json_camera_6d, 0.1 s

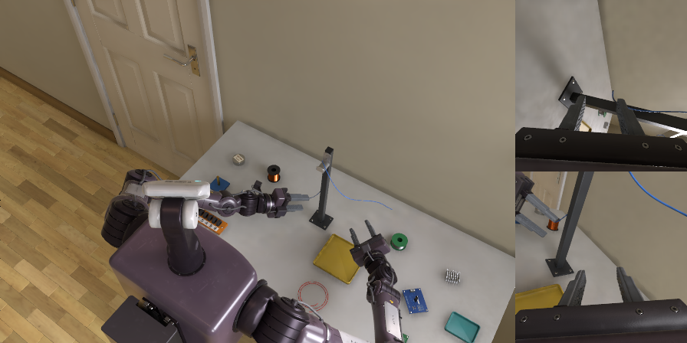R 335 185 1636, -16 -63 76, 82 -51 -25, 46. L 155 109 1744, 92 1 40, 31 -65 -69, 46. Base. Camera 1539, -3 -62 -79
{"right": {"position": [0.335, 0.185, 1.636], "rotation": [-0.547, -0.582, -0.602, 0.822, -0.509, -0.254], "gripper": 0.046}, "left": {"position": [0.155, 0.109, 1.744], "rotation": [-0.254, -0.759, 0.599, 0.309, -0.651, -0.693], "gripper": 0.046}, "base": [0.000, 0.000, 0.000]}

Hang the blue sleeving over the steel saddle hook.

{"right": {"position": [0.334, 0.185, 1.637], "rotation": [-0.546, -0.582, -0.603, 0.822, -0.509, -0.254], "gripper": 0.046}, "left": {"position": [0.155, 0.109, 1.744], "rotation": [-0.254, -0.759, 0.599, 0.307, -0.651, -0.695], "gripper": 0.046}, "base": [0.000, 0.000, 0.000]}
